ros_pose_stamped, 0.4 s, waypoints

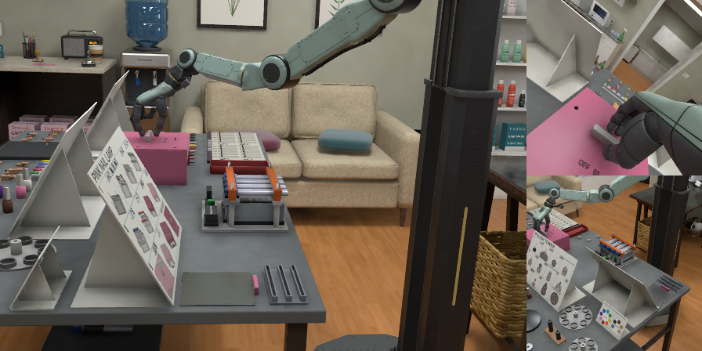R 732 -415 147, 5 0 -100, 100 -1 5, 26, tips 19 34 149, 30 78 150, 8 79 150, -13 48 80. Base. Camera 557 1608 577, -10 -96 -27, -100 9 4
pose: {position: {x: 0.7323, y: -0.4150, z: 0.1467}, orientation: {x: 0.710, y: 0.704, z: 0.016, w: 0.018}}
gripper: {position: 0.0257}
thumb: {thumb_x: 0.0194, thumb_y: 0.0336, thumb_z: 0.1488}
index: {index_x: 0.0304, index_y: 0.0780, index_z: 0.1505}
middle: {middle_x: 0.0082, middle_y: 0.0788, middle_z: 0.1499}
ring: {ring_x: -0.0134, ring_y: 0.0485, ring_z: 0.0796}
base: {forward: 0.0000, left: 0.0000, turn_left: 0.000}

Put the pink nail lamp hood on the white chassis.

pose: {position: {x: 0.7323, y: -0.4150, z: 0.1387}, orientation: {x: 0.710, y: 0.704, z: 0.016, w: 0.018}}
thumb: {thumb_x: 0.0197, thumb_y: 0.0346, thumb_z: 0.1489}
index: {index_x: 0.0302, index_y: 0.0776, index_z: 0.1504}
middle: {middle_x: 0.0082, middle_y: 0.0779, middle_z: 0.1498}
ring: {ring_x: -0.0131, ring_y: 0.0486, ring_z: 0.0788}
base: {forward: 0.0004, left: 0.0000, turn_left: 0.000}
